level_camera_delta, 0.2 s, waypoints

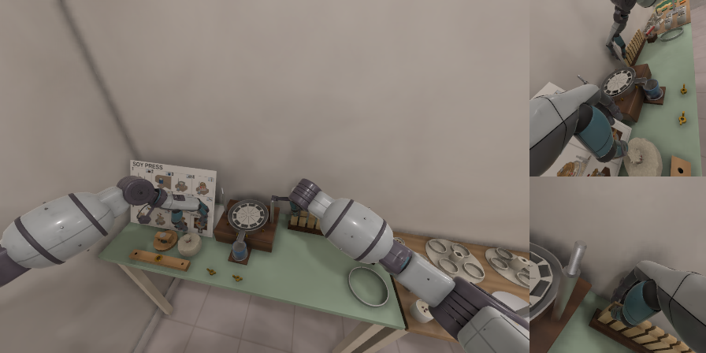R 136 639 564, 1 100 3, 22 -4 98, 3, tips 21 47 153, 33 70 155, 9 72 154. L -281 608 470, 0 100 1, -85 0 -53, 44, tips 21 -26 153, 34 -90 154, 9 -91 155. Base. Head 6 38. Camera 743, 0 62 79, 100 0 0

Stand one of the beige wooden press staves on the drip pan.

R500486499500499500497t502521493i498490496m499491496 L500500500500500500499t500500500i500500500m500499500 B500500500
